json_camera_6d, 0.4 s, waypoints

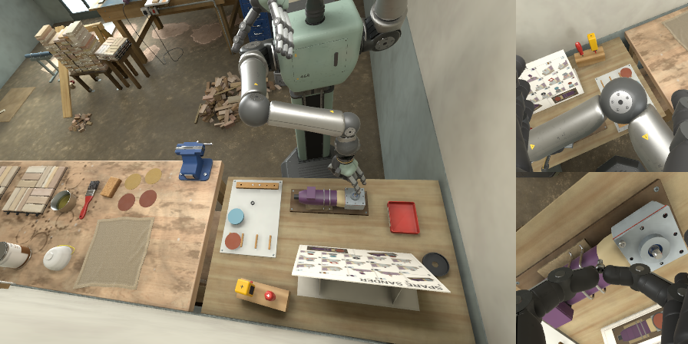R 341 24 1020, 23 50 84, 77 43 -46, 2, tips 0 -12 129, 23 78 145, 0 8 131, -23 78 145. L 3 -302 615, -21 95 23, -78 -31 54, 126, tips 0 76 145, 23 -74 147, 0 -74 147, -23 -74 147. Base. Camera 1087, -21 -48 -85
{"right": {"position": [0.341, 0.024, 1.020], "rotation": [0.593, -0.753, 0.285, 0.773, 0.433, -0.464], "gripper": 0.002, "thumb": [0.000, -0.012, 0.129], "index": [0.023, 0.078, 0.145], "middle": [0.000, 0.008, 0.131], "ring": [-0.023, 0.078, 0.145]}, "left": {"position": [0.003, -0.302, 0.615], "rotation": [-0.585, 0.069, -0.808, -0.783, -0.308, 0.541], "gripper": 0.126, "thumb": [0.000, 0.076, 0.145], "index": [0.023, -0.074, 0.147], "middle": [0.000, -0.074, 0.147], "ring": [-0.023, -0.074, 0.147]}, "base": [0.000, 0.000, 0.000]}

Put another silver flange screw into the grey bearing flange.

{"right": {"position": [0.411, 0.054, 1.018], "rotation": [0.593, -0.752, 0.287, 0.773, 0.432, -0.465], "gripper": 0.000, "thumb": [0.000, -0.007, 0.126], "index": [0.023, 0.079, 0.145], "middle": [0.000, 0.001, 0.126], "ring": [-0.023, 0.078, 0.145]}, "left": {"position": [0.006, -0.304, 0.614], "rotation": [-0.584, 0.067, -0.809, -0.783, -0.308, 0.540], "gripper": 0.126, "thumb": [0.000, 0.076, 0.145], "index": [0.023, -0.074, 0.147], "middle": [0.000, -0.074, 0.147], "ring": [-0.023, -0.074, 0.147]}, "base": [0.000, 0.000, 0.000]}
